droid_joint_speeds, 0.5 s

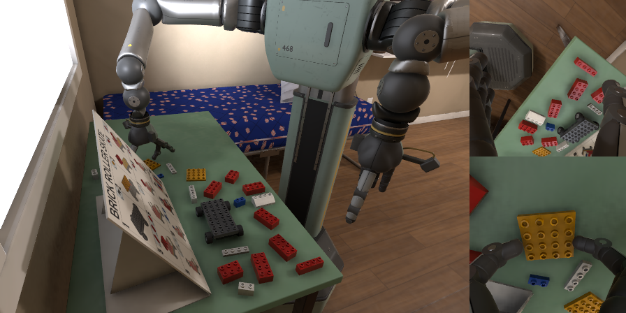R joints 93 58 -123 103 -62 -4 -51, 460 -364 17, -3 -1 -100, -100 -6 3, 54, tips 0 -37 133, 23 103 129, 0 35 135, -23 103 129. L joints 119 63 -124 134 -76 4 -23, 378 297 170, 0 0 -100, 100 -1 0, 126, tips 0 76 145, 23 -74 147, 0 -74 147, -23 -74 147. Torso joints 682. Base. Camera 927 355 530, -70 -51 -50, -62 79 5

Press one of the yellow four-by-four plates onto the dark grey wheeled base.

[-0.05, -0.03, -0.01, -0.05, 0.05, -0.01, -0.02, 0.57, 0.000, 0.000, 0.000, 0.000, 0.000, 0.000, 0.000, 0.000, 0.000, 0.000, 0.000, 0.000, 0.00, -0.01, 0.00, -0.01, 0.00, 0.00, 0.00, 0.00, 0.000, 0.000, 0.000, 0.000, 0.000, 0.000, 0.000, 0.000, 0.000, 0.000, 0.000, 0.000, 0.000, 0.000, 0.000, 0.000]
